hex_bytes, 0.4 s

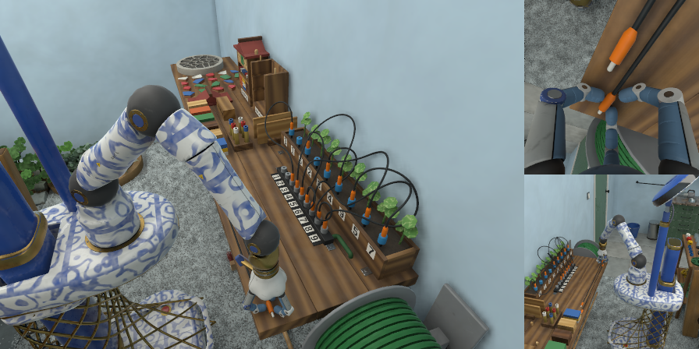R -2 750 428, 6 100 -4, 94 -4 33, 24, tips 0 -20 133, 17 10 132, -17 10 132. Base. Camera 750, -2 61 79, 100 3 0

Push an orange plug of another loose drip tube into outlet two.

801805809800800800E188008197FF7D87EC7FF8167F6807800800800
